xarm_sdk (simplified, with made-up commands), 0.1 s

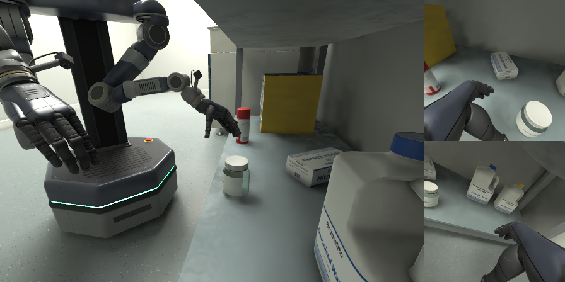R 503 -115 220, 5 12 -99, 91 40 9, 96, tips 15 -12 123, 21 106 124, 4 106 125, -13 107 122, -28 104 102. L 412 300 155, 58 -16 -80, -16 -98 8, 96, tips 15 12 123, 21 -106 124, 4 -106 125, -13 -107 122, -28 -104 102. Camera 927 -91 374, -78 52 -36, 56 83 -1
right.set_servo_cartesian([503.5, -114.8, 220.4, 174.6, -5.3, 114.1])
right.set_gripper_position(850)
right.move_thumb(15.0, -12.0, 123.1)
right.move_index(21.1, 105.6, 124.2)
right.move_middle(4.0, 106.3, 125.3)
right.move_ring(-12.5, 106.7, 121.6)
right.move_little(-28.1, 104.4, 102.2)
left.set_servo_cartesian([412.3, 299.9, 154.9, 174.6, -36.7, -6.1])
left.set_gripper_position(850)
left.move_thumb(15.0, 12.0, 123.1)
left.move_index(21.1, -105.7, 124.2)
left.move_middle(4.0, -106.2, 125.3)
left.move_ring(-12.5, -106.9, 121.5)
left.move_little(-28.1, -104.4, 102.2)

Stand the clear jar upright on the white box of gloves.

right.set_servo_cartesian([503.4, -114.3, 220.2, 174.6, -5.2, 114.1])
left.set_servo_cartesian([441.4, 294.4, 146.1, 177.1, -40.4, -14.7])
